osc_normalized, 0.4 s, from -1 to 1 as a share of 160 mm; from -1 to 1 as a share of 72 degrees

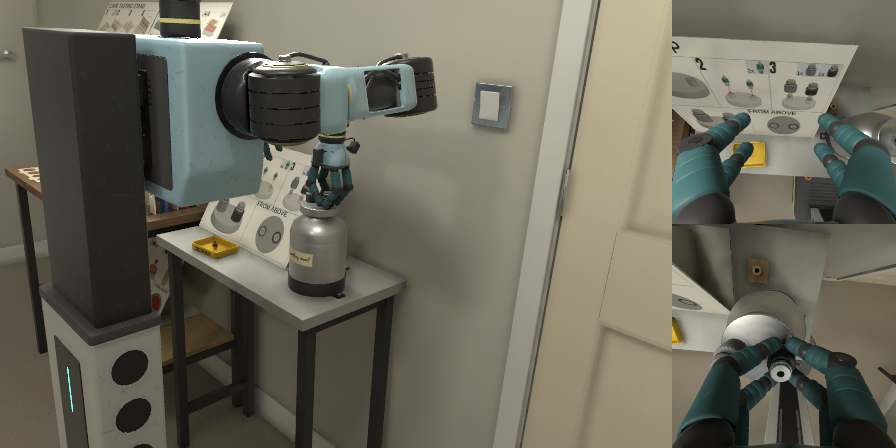R 445 74 221, -1 1 -100, 11 -99 -1, 3, tips 19 -10 130, 19 10 130, -19 9 130, -19 -8 129. L 444 324 296, 52 2 -85, 4 -100 0, 70, tips 19 43 131, 19 -43 131, -19 -43 131, -19 43 131. Base. Camera -413 -844 588, 66 68 -32, 73 -68 4

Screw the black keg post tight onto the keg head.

[-0.001, 0.000, 0.000, 0.000, 0.000, 0.000, 0.66, -0.005, -0.017, 0.005, 0.000, 0.004, -0.003, 0.000, 0.001, -0.003, 0.000, -0.009, -0.002, -0.001, 0.000, 0.000, 0.000, 0.000, 0.000, -0.25, 0.000, 0.000, 0.000, 0.000, 0.000, 0.000, 0.000, 0.000, 0.000, 0.000, 0.000, 0.000, 0.000, 0.000, 0.000]
